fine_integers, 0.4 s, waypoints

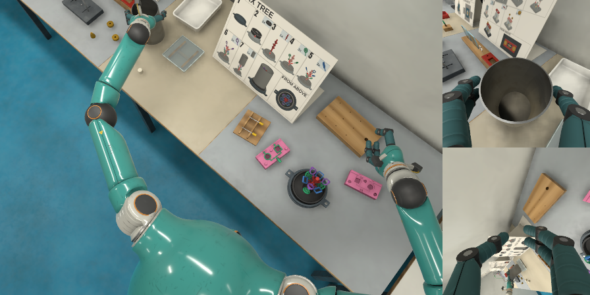R 580 -260 275, 72 34 -61, -60 -14 -79, 24, tips 0 -21 145, 12 20 146, -12 21 147. L 734 644 130, 69 44 -58, 53 -85 -1, 117, tips 0 67 146, 12 -67 147, -12 -67 147. Base. Camera 67 -38 1236, 28 16 -95, 46 -89 -1
58009,-26044,27460,-18428,13406,-5416,2420,0,-2098,14549,1151,1976,14628,-1152,2088,14707,73436,64434,13048,-24797,-7039,-12795,11712,0,6749,14604,1152,-6654,14728,-1152,-6692,14742,0,0,0

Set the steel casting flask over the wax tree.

57987,-26031,27470,-18426,13402,-5415,2417,0,-2074,14544,1151,1986,14623,-1151,2108,14702,73748,64603,12432,-24768,-7027,-12814,8756,0,5330,14747,1151,-5641,14866,-1151,-5718,14882,1,0,0
